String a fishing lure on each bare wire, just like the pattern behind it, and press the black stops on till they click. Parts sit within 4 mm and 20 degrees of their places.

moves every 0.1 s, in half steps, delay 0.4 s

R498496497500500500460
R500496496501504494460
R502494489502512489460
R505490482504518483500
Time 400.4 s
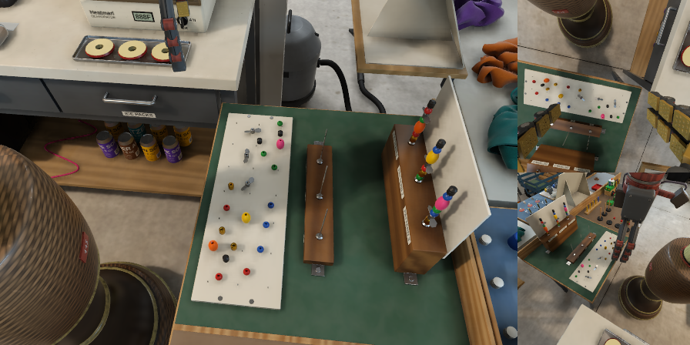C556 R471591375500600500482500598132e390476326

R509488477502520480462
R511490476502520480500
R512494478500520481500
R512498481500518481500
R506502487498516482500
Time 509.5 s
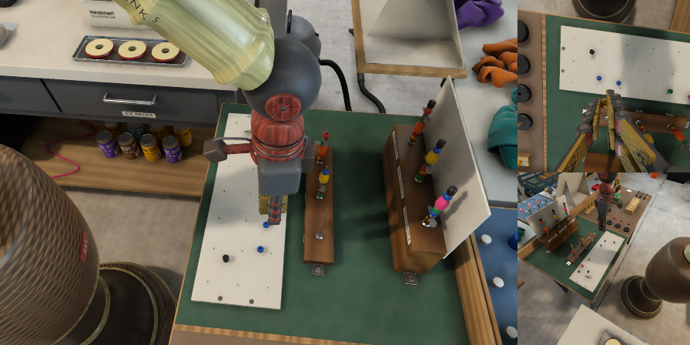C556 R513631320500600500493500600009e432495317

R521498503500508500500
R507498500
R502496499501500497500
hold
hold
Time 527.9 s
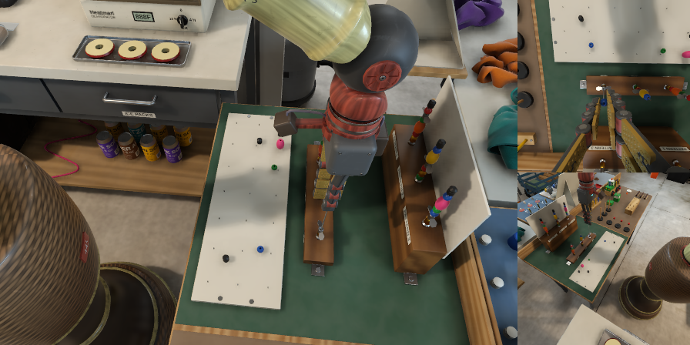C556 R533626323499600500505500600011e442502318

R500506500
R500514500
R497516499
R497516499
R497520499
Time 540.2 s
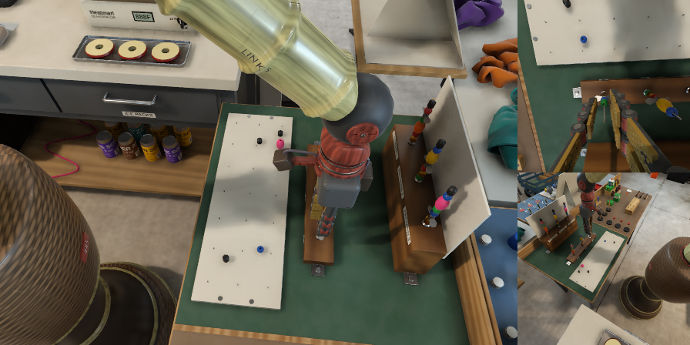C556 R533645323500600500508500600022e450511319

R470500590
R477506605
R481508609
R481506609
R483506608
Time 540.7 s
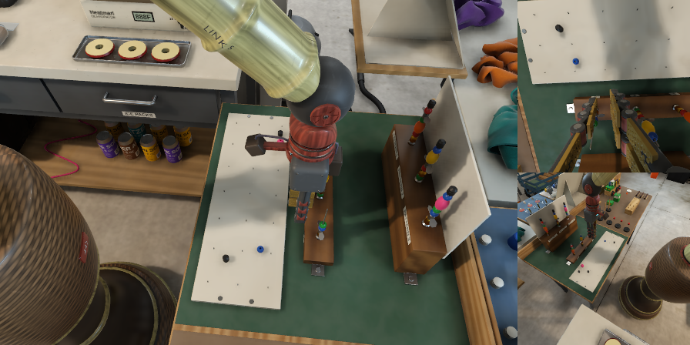C556 R522644332500600500508500600022e444506322

R483508608
R487510598
R488508581
R490506559
R494502539
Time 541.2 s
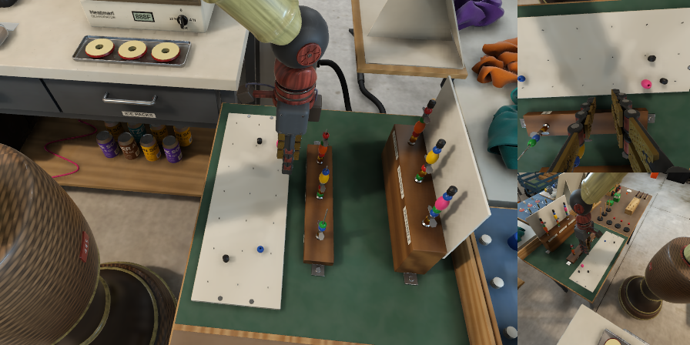C556 R518647361500600499508501600027e443508336

R495500522
hold
hold
hold
hold
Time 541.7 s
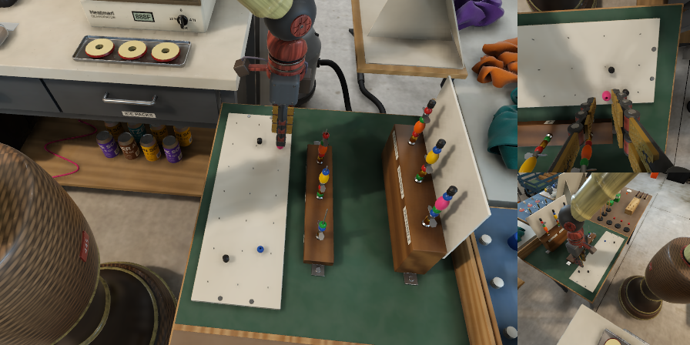C556 R516650379500600499508501600027e443511346

hold
hold
R498496497
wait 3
R499510498
R499522498
R498528497
R499524498
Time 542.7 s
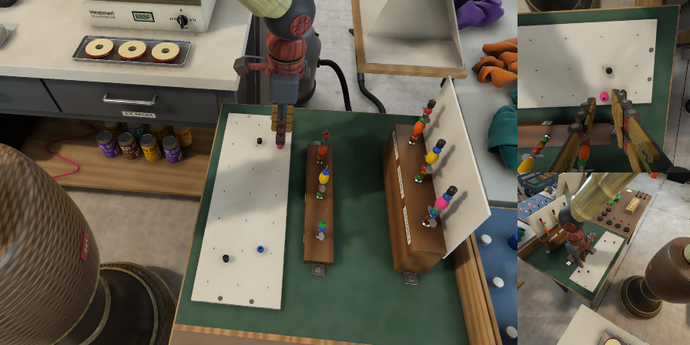C556 R515650379500600500508500600027e443511347

R498520497
R496512498
R496504498
R499500498
hold
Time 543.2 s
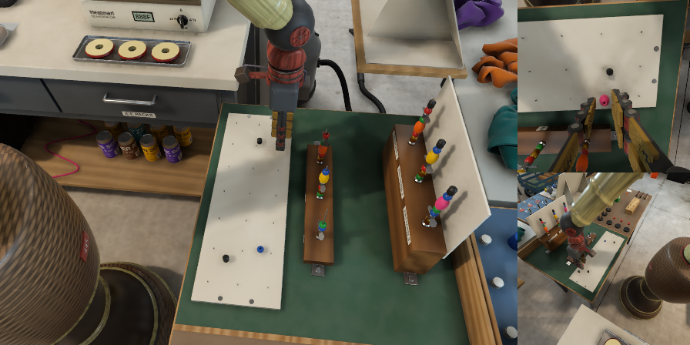C556 R516656379500600500508500600027e445515348

R499496498502500499486
hold
R498496497500500500500
hold
hold
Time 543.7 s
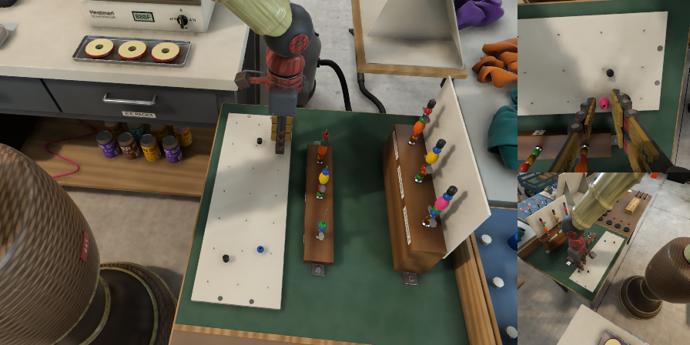C556 R515658379500600500508500600027e446516348

hold
hold
hold
R499488498
R499474498
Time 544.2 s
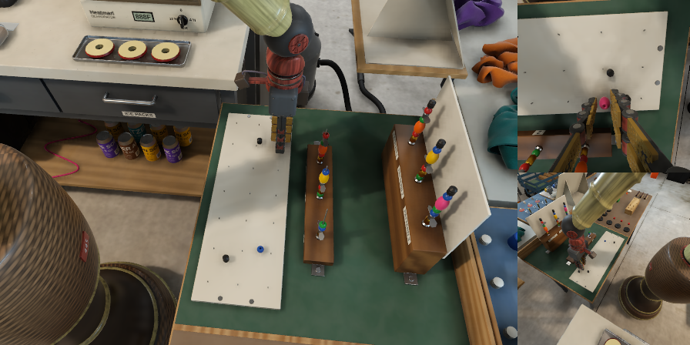C556 R515658379500600500508500600019e446516348

R500454496
R500432488
R504418473
R512414455
R519420436
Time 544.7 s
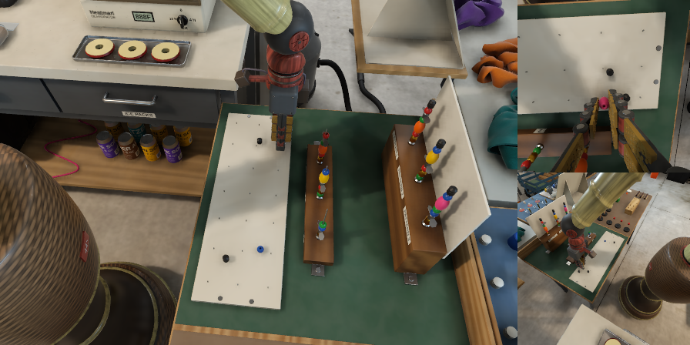C556 R516656379500600500508500600016e445514347

R523430424
R525442416
R526452410
R526460407
R529468404
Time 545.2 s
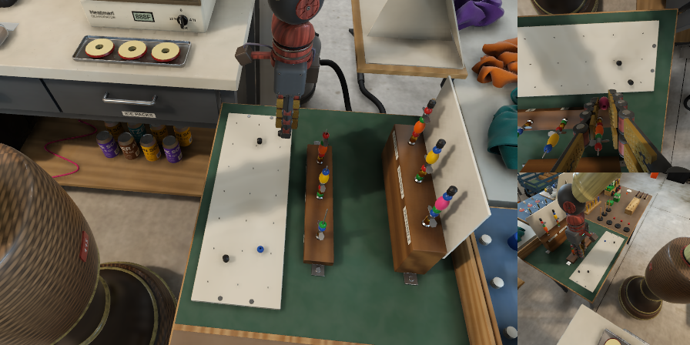C556 R518636371500600501508499600016e439504340

R529476401
R529486401
R526494410
R520502423
R516502443
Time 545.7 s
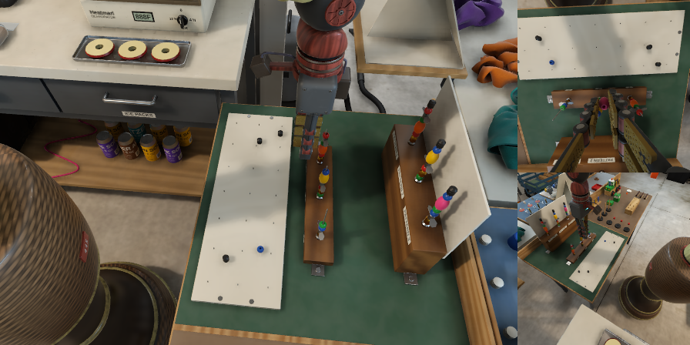C556 R526625347500600501508499600016e438500328

R510504460
R505502478
R501500490
hold
hold
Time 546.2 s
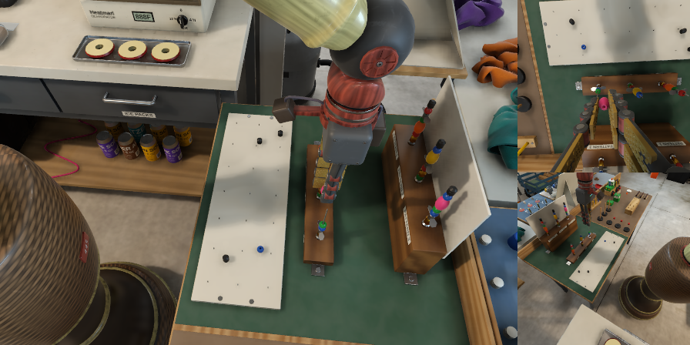C556 R533624326500600501508499600016e442501319

hold
hold
hold
R497498502
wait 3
R497504499
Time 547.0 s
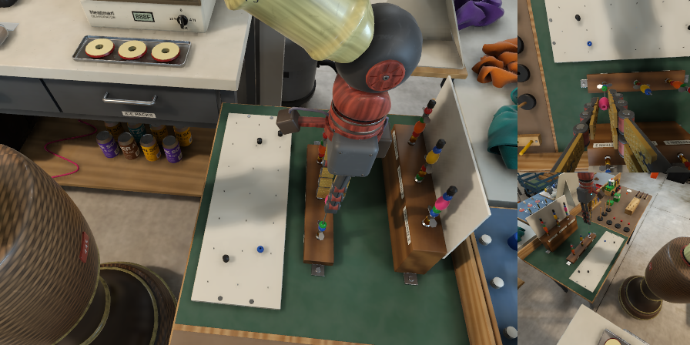C556 R534625323500600500508500600016e442502318

R497512499
R497516499
R497516499
R497520499
R497526499
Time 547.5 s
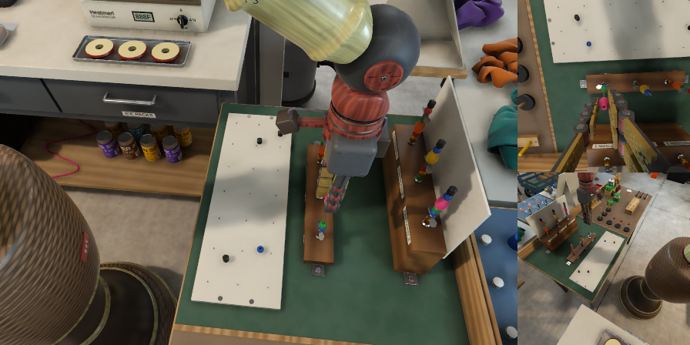C556 R533626323500600500508500600016e443502318

R497538499
R499548498
R499542498
R497526499
R497510499
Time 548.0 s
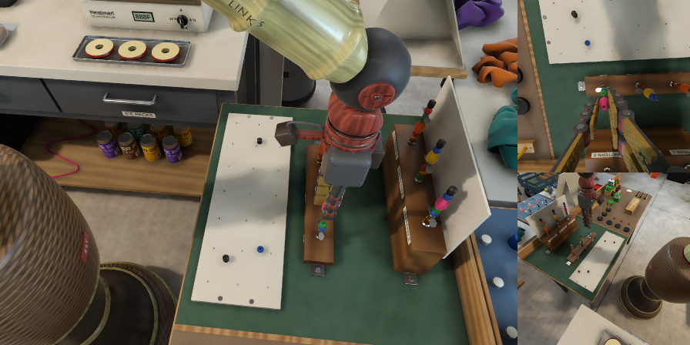C556 R533632323500600500508500600016e445505318

hold
hold
R497496499500500500511
hold
hold
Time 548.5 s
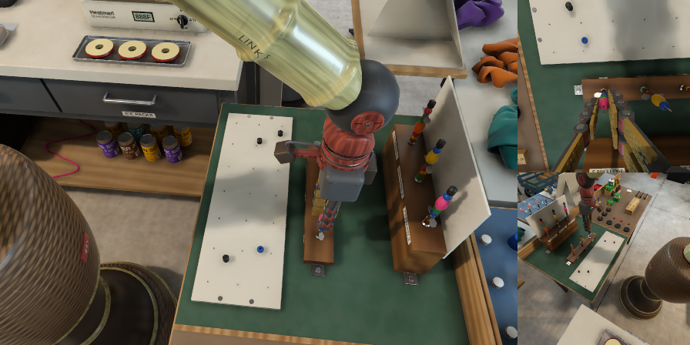C556 R533641323500600500508500600016e448509319

hold
hold
hold
hold
R490496499
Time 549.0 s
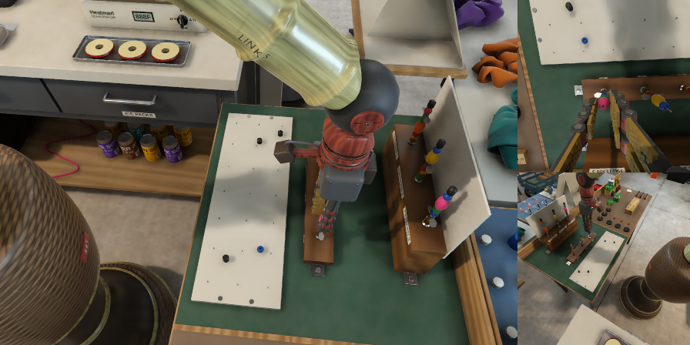C556 R533641323500600500508500600024e448509319

R478494500
R462492503
R446494501500500500495
R424508489
R411524476
R417534470
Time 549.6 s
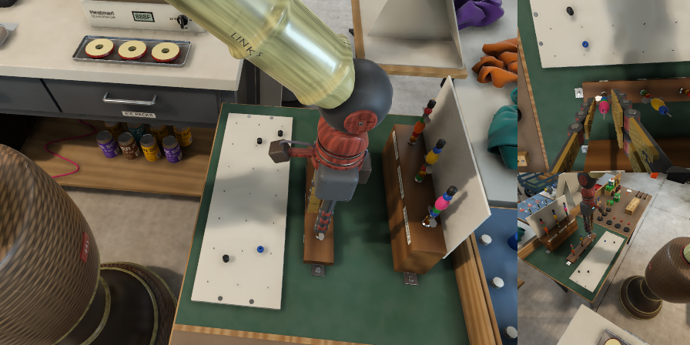C556 R530641323500600500508500600027e447508319

R432534472
R451528479
R468518487
R484508494
R493500497
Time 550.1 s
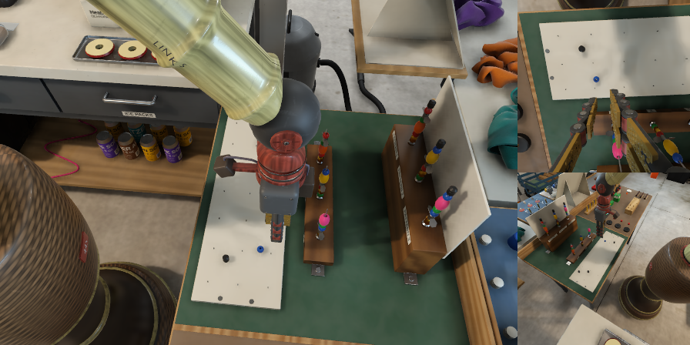C556 R511646319500600500508500600022e437502317

Re512496500
hold
hold
R497512499
R497528499
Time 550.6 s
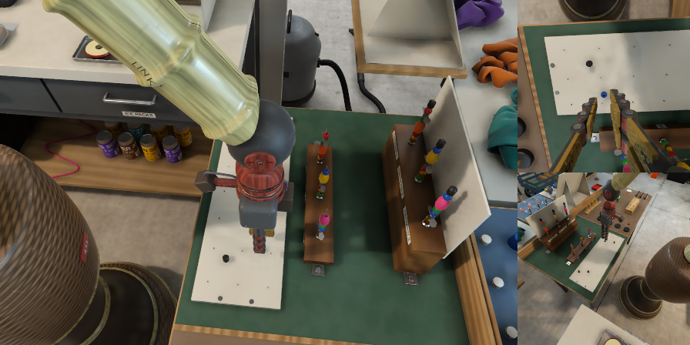C556 R505650317500600500508500600022e436501315

R497536499
R499530498
R497524499
R497514499
R497506499
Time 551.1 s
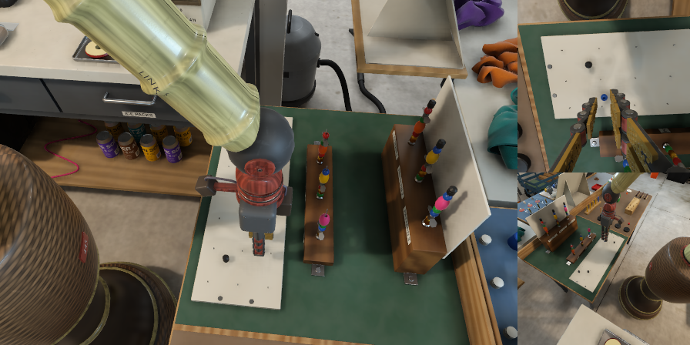C556 R505654317500600500508500600022e438503316

hold
hold
R499498498500500500487
hold
hold
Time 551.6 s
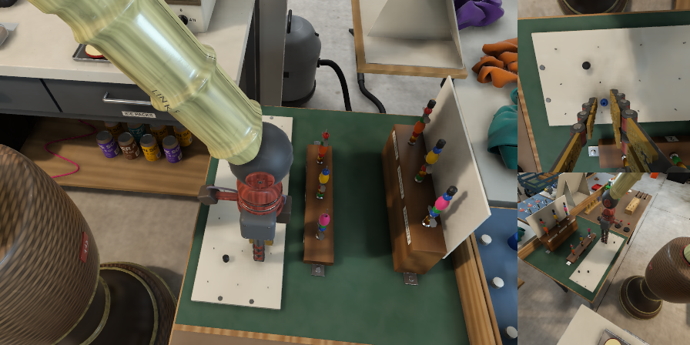C556 R505659317500600500508500600022e441506316

R498496501
hold
hold
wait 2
R499494498
R499482498
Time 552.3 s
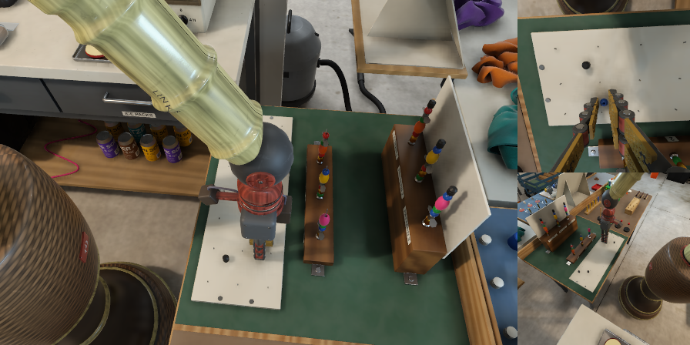C556 R505659317500600500508500600013e442506316

R497466499
R500444500
R506428501
R517416504
R529412505
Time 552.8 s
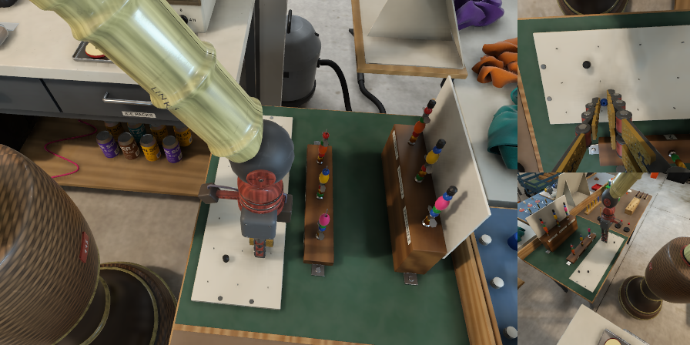C556 R505657317500600500508500600011e441506316

R544414510
R555424512500500500500
R569438515
R575452517
R569472515
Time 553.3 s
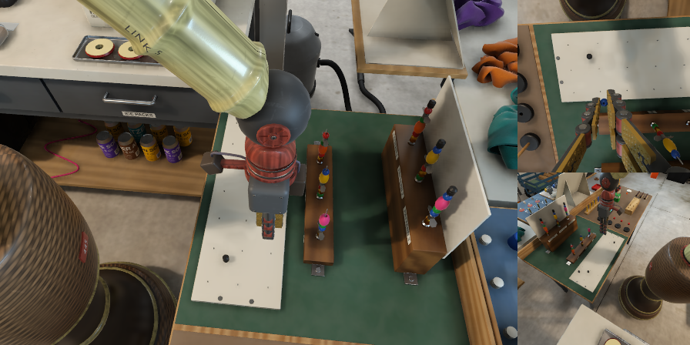C556 R510638318500600500508500600011e433497316

R558488513
R540498508
R525502506
R511502502
hold
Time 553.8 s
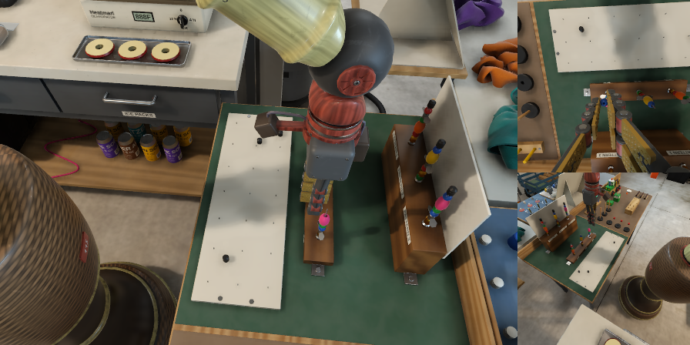C556 R528625322499600500508500600011e438499318

hold
hold
hold
R499504498
R499512498
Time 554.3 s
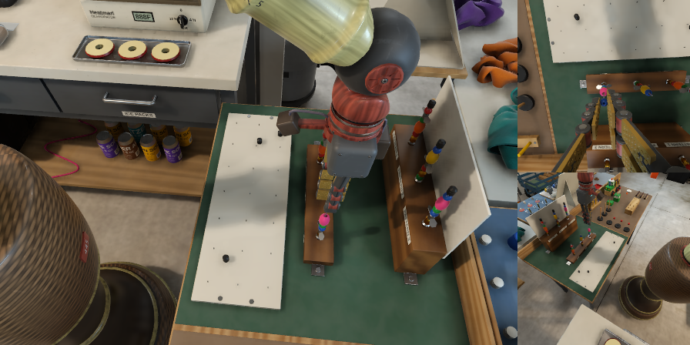C556 R534626323500600500508500600011e443502318

R497516499
R497516499
R497518499
R497520499
R497520499
R497518499
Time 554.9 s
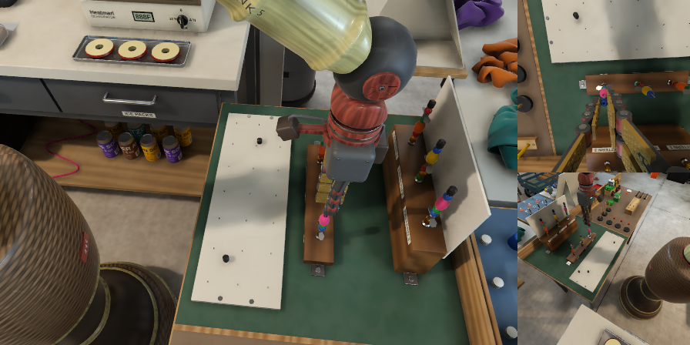C556 R534629323500600500508500600011e444503318

R497510499
hold
hold
hold
R497498499500500500511
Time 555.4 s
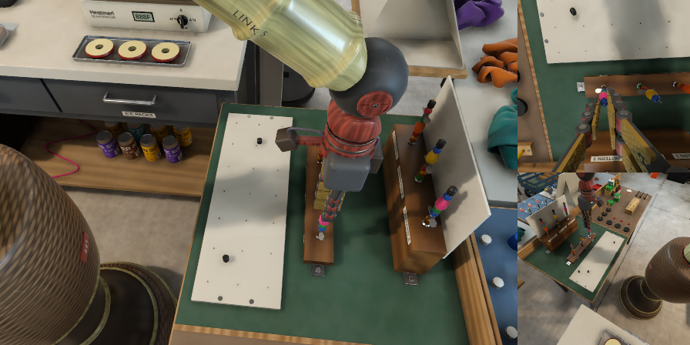C556 R533635323500600500508500600011e446506318

hold
hold
R499496498
hold
hold
hold
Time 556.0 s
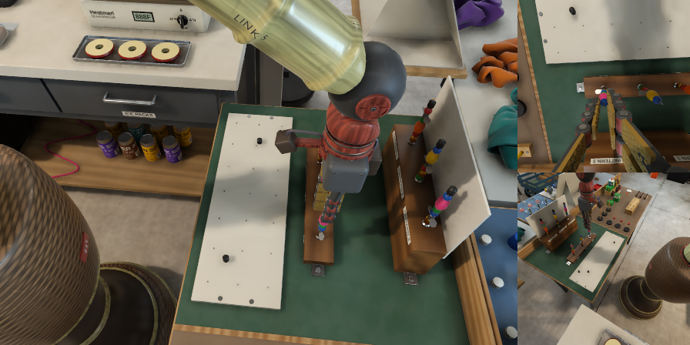C556 R533635323500600500508500600011e447506319

hold
R493496500
R484496501
R469494500
R456492502
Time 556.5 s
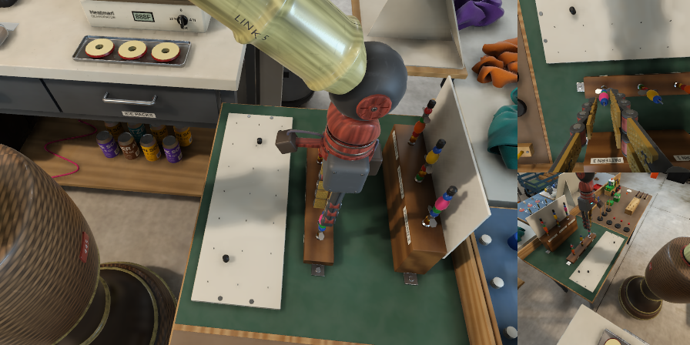C556 R534635323500600500508500600022e447506318

R450494522
R458504557
R470514588
R481520604
R485522607
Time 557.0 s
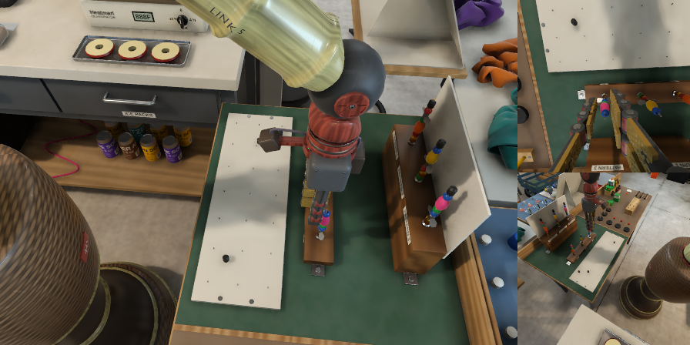C556 R527635324500600500508500600022e443503319

R485522604
R485520604
R485522604
R485524604
R487522603
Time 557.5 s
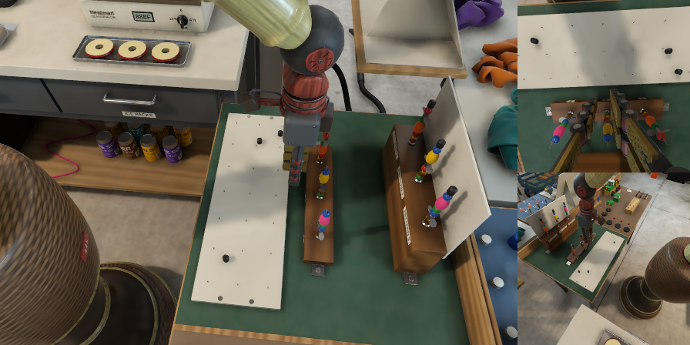C556 R520640349500600499508501600022e441503329

R489520595
R490516577
R492510558
R493506538
R494502520
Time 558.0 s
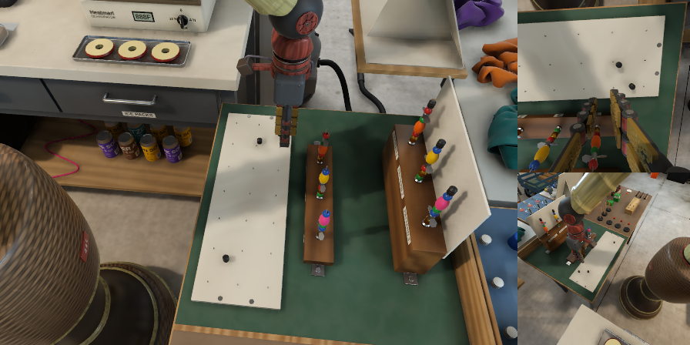C556 R517647377500600499508501600022e443509344

R497500507
hold
hold
hold
hold
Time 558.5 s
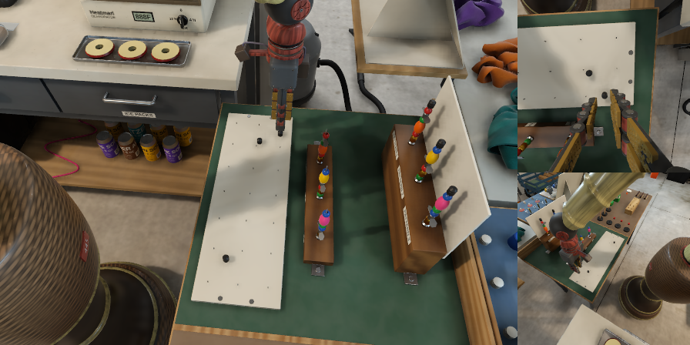C556 R515650389500600499508501600022e443513352

R498496497
hold
R500496496
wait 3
R496510498
R496524498
R499530498
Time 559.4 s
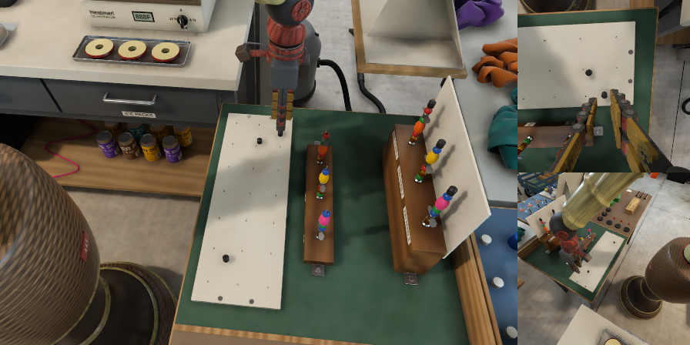C556 R516650389500600500508500600022e443513352

R502526499
R498520497
R495514496
R496504498
hold
hold
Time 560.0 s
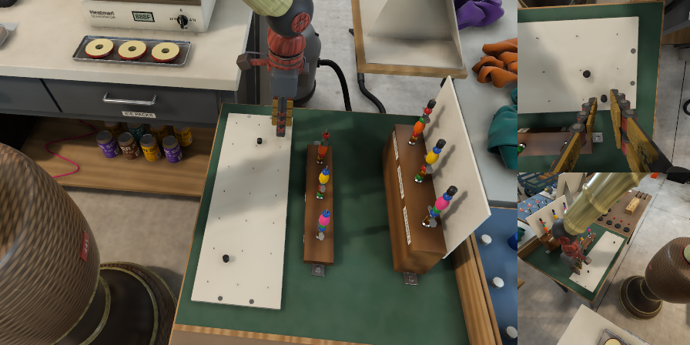C556 R516656389500600500508500600022e446517353

R499498498502500499478
hold
hold
hold
hold
